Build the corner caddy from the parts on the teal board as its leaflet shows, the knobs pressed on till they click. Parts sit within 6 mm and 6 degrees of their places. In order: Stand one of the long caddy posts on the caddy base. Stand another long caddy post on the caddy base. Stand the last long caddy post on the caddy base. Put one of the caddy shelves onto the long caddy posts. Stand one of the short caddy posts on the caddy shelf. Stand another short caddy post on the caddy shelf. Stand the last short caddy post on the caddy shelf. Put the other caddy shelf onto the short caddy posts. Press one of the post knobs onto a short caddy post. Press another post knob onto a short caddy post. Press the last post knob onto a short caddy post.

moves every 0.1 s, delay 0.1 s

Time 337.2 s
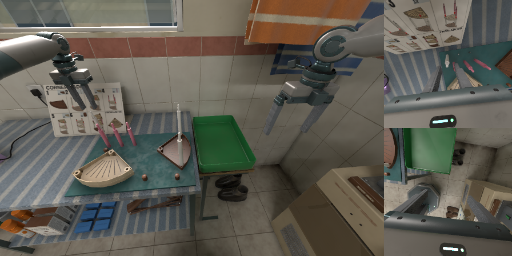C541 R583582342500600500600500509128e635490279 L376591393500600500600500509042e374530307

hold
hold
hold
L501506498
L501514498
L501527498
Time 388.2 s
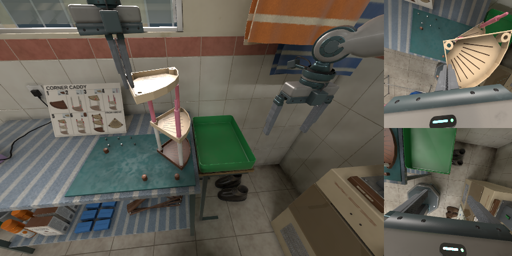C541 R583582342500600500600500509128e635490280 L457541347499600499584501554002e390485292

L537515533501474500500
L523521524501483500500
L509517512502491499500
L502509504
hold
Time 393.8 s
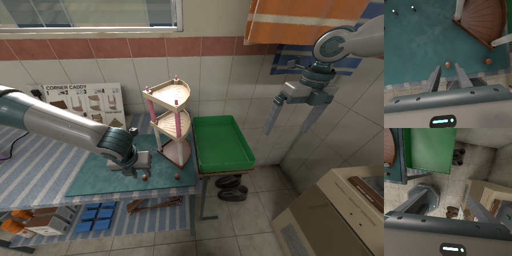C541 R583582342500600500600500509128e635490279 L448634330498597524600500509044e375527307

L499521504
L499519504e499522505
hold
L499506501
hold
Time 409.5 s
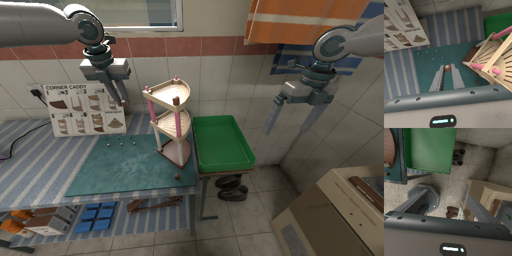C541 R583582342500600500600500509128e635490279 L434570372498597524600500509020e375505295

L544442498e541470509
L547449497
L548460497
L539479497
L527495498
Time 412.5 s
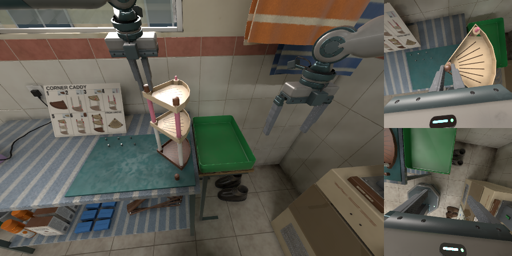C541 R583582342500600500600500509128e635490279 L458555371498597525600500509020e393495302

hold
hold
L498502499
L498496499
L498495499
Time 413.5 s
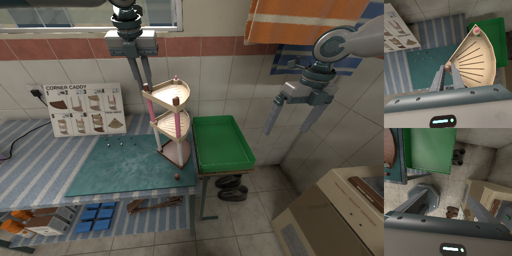C541 R583582342500600500600500509128e635490279 L458554371497597524600501509020e393494302

hold
hold
hold
L500501498
L499503498500500500519
hold
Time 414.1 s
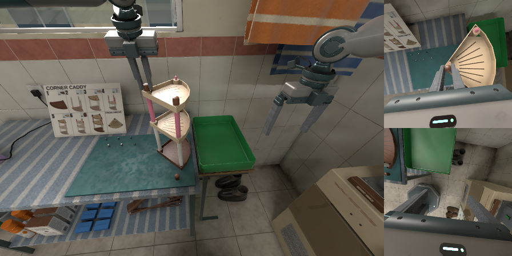C541 R583582342500600500600500509128e635490279 L458554371497597524600501509020e393494302

L499502499
hold
L499499499
L499491498
L499484494
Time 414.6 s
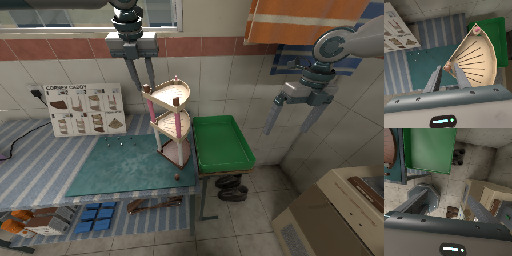C541 R583582342500600500600500509128e635490279 L458555371497597524600501509039e393495302

L498480482500501500500e496491489
L497483467500502500500e489489482
L497496452500503500500e480491478
L500513442500504500500e476497479
L505531442500504500500e479503487
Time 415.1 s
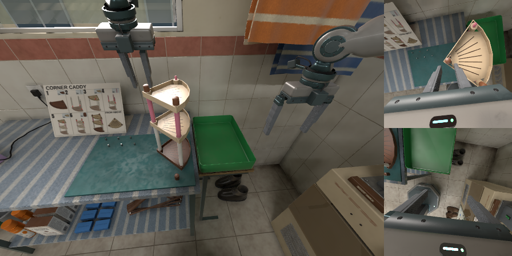C541 R583582342500600500600500509128e635490279 L458549363498597524600501507039e390491297

L511544446499505500503e485508495
L516553454499505500500e492511504
L519559460499506499500e499513511
L521562466499506499500
L523563470499507499500
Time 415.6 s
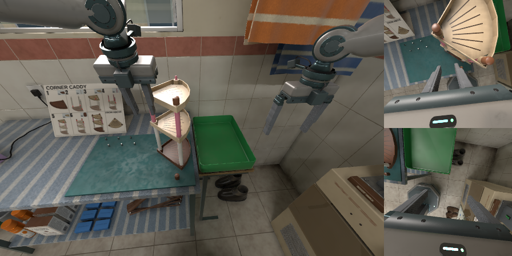C541 R583582342500600500600500509128e635490279 L462566343499597525600501501042e385493295

L523565473499507500500
L524565476499507500500
L525566479499506499500e526525534
L525566482500506499500
L524567485500506499500
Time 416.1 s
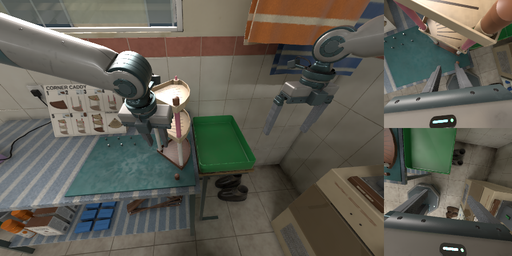C541 R583582342500600500600500509128e635490279 L472593333501597524600501492042e391501306

L522568487500505499500
L520568491500505499500
L517566496500504499500e527547531
L511556500500503500500
L507543502
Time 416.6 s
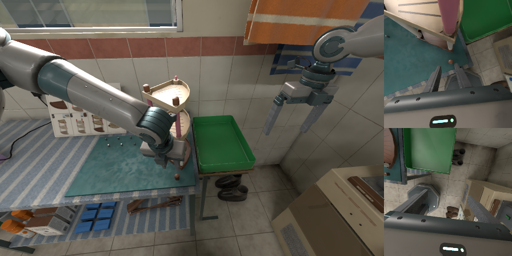C541 R583582342500600500600500509128e635490279 L481620329503597524599501485042e403517320

L503525502
hold
hold
L499500499
hold
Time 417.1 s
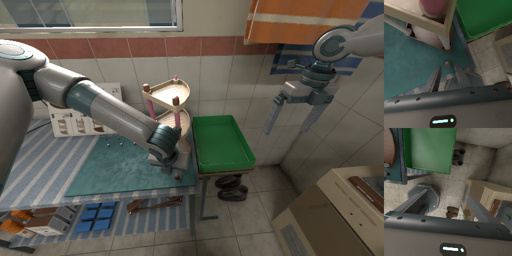C541 R583582342500600500600500509128e635490279 L483631330503597524599501483042e407525324

hold
L500505501500501499500
L500511502
L501518504
L501521505
L501521505
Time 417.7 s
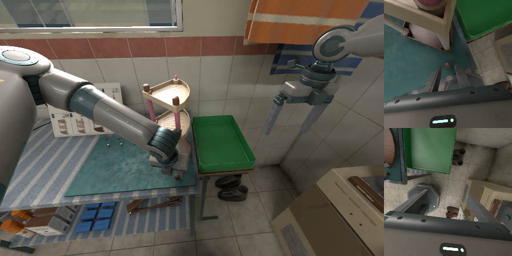C541 R583582342500600500600500509128e635490279 L483635331504597523598500483042e407528325

L501519504
L500512502
hold
hold
L499500499501500500460
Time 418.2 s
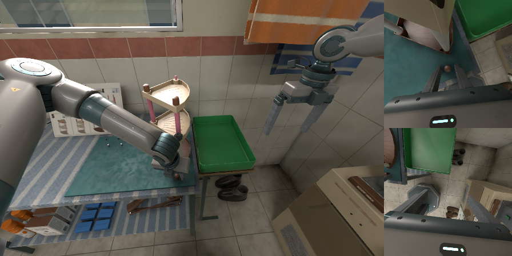C541 R583582342500600500600500509128e635490279 L484641333504597523598500482042e408534327

L499500499501500500460
L499500499500500500465
hold
hold
hold
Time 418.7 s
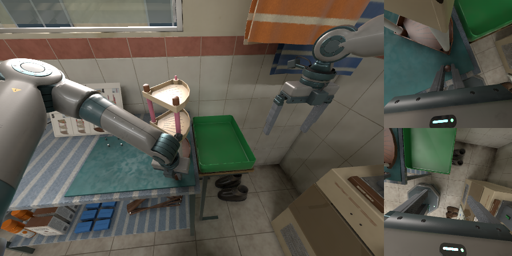C541 R583582342500600500600500509128e635490279 L483641333504597524598500482020e408534327

L499488499e500489498
L499476499e498478494
L498458499e493465489
L496445499e488457483
L493433500e483450477
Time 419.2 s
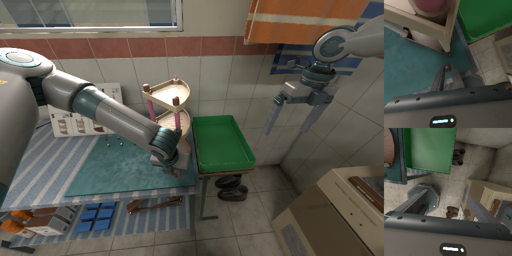C541 R583582342500600500600500509128e635490279 L483634333504597524598500483020e407528325

L490429500e479449472
L487427501e476452469
L485427502e475457467
L484427503e474461466
L483428504e474465465
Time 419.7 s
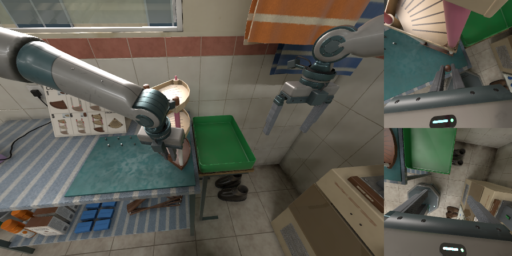C541 R583582342500600500600500509128e635490279 L479605334504597524598500483020e399509314

L482428506e475470466
L481429509e477475468
L480430512e480479471
L481431516e484482475
L482432522e490485480
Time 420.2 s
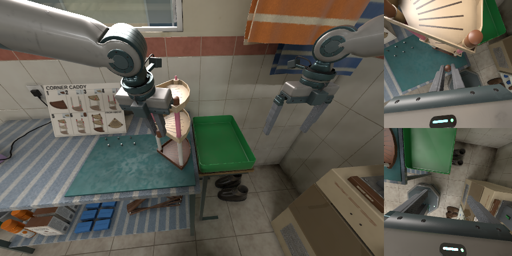C541 R583582342500600500600500509128e635490279 L472577338505597524598500482020e389496301

L485434529e497488487
L489440538e506491496
L495447547e516493506
L502459556e527496516
L509469563e536500524
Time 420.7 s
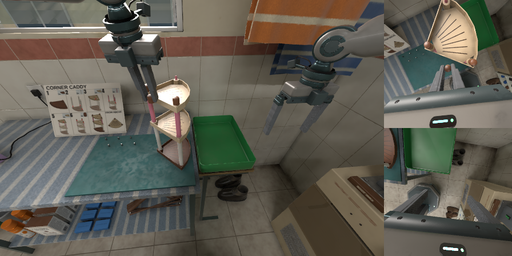C541 R583582342500600500600500509128e635490280 L467552352505597523598499482020e388491296

L515480567e543505530
L520488568e549509533
L524494568502500500500e554512534
L525498568e558515534
L526500566e561518533
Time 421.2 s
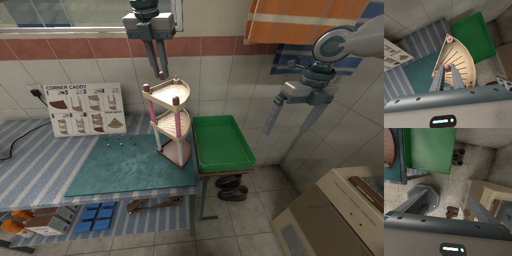C541 R583582342500600500600500509128e635490279 L474545378505597522598499482020e405492307

L524502561e562520530
L518505547
L512507532
L505506516
hold
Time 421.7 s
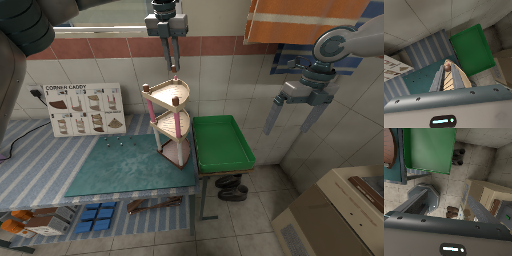C541 R582582342500600500600500509128e634490279 L482546399505597523598499482020e426499317

L499501501
hold
hold
hold
hold
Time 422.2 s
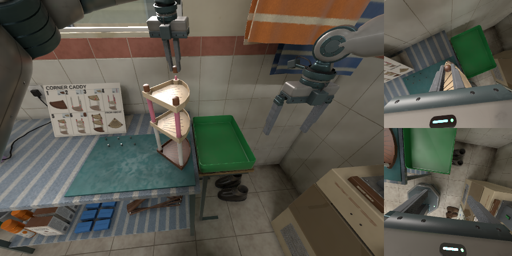C541 R582582342500600500600500509128e635490279 L482547400505597524598500482020e428500318

L499503498
L499508497
L499511498
L499513498
L499514499
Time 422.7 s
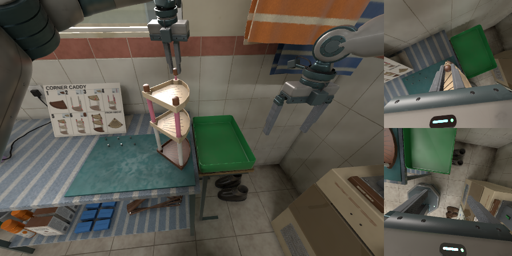C541 R582582342500600500600500509128e635490279 L483550400504597524598500482020e427501318

L499516498
L499517498
L499516498
L499511498
hold
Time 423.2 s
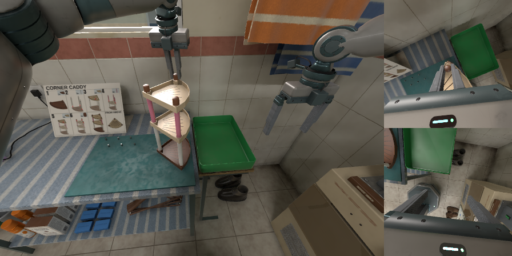C541 R582582342500600500600500509128e635490279 L483555400505597525598500482020e424503320

L499510500
hold
hold
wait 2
L499502499
L499496499
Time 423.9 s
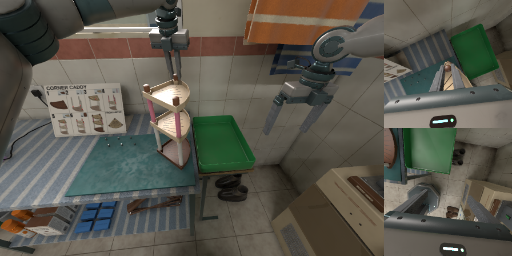C540 R582582343500600500600500509128e634490280 L483555400505597525598500482020e424503320

L499495499
Le508497500
L499495498
hold
hold
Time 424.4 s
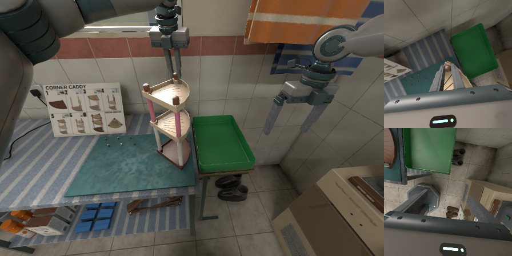C541 R582582342500600500600500509128e635490279 L483554400505597524598500482020e425503319

hold
hold
hold
hold
L499501497
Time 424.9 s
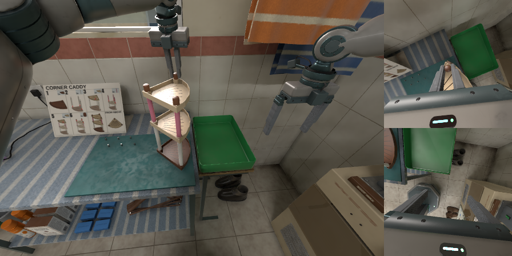C541 R583582342500600500600500509128e635490279 L483554400505597524598500482020e425503319

L499503498500500501520
hold
hold
hold
L499498498
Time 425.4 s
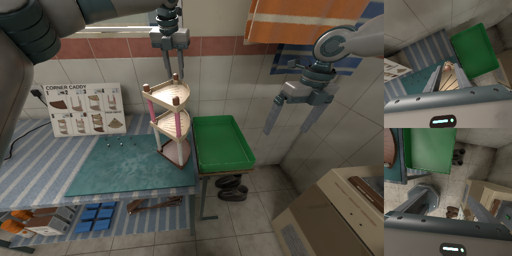C541 R582582342500600500600500509128e635490279 L483555400504597524598501482040e425503319

L498491498
L497482496
L488473489
L478468480500501500508e482483486
L463471472e463482481
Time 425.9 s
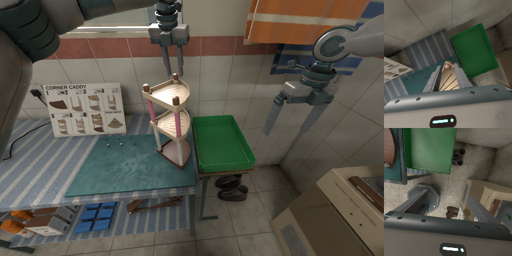C541 R582582342500600500600500509128e635490279 L482551399504597524598501482040e425501318

L451478466500500500510e450484477
L444488464e441491475
L441495463500500499510e438496473
L440500464e439500472
L440502464499500500510e441504471
